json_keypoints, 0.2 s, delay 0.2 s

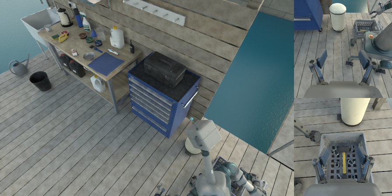R 65 -512 330, 74 18 -64, 23 -97 -1, 80. L 325 265 652, 16 -80 -57, -98 -20 1, 89. Base. Camera 221 543 2281, 50 -35 -80, -57 -82 0
{"right": {"points": [-24.5, -533.6, 407.4, 53.1, -463.0, 330.5, 76.5, -560.5, 330.0]}, "left": {"points": [306.2, 362.0, 720.5, 271.9, 254.6, 652.4, 378.3, 276.2, 651.4]}, "base": [0.0, 0.0, 0.000]}

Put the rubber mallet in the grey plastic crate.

{"done": true}
